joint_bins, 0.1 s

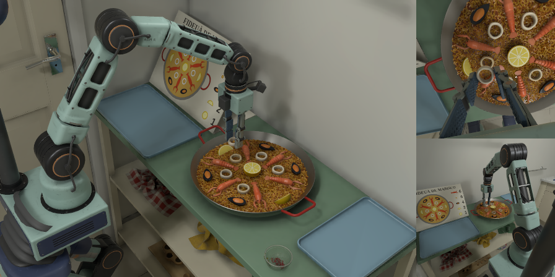R joints 4 27 -10 92 5 61 -15, 537 -102 890, 0 0 -100, -1 -100 0, 36. Torso joints 230. Base. Camera -302 -1101 1898, 47 63 -61, 80 -59 0

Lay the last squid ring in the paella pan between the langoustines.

137 132 127 122 129 130 118 53 128 128 128 128
